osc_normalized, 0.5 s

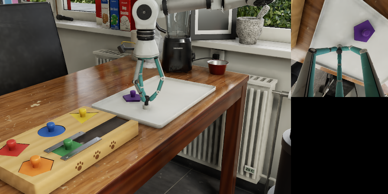R 559 -233 45, -1 0 -100, 1 -100 0, 16, tips 0 -15 198, 12 7 199, -13 7 199. Base. Camera -46 581 430, 56 -75 -35, -80 -60 0

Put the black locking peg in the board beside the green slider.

[-0.007, 0.091, 0.319, 0.000, 0.000, 0.000, 0.99, 0.000, 0.000, 0.000, 0.000, 0.000, 0.000, 0.000, 0.000, 0.000, 0.000, 0.000, 0.000]
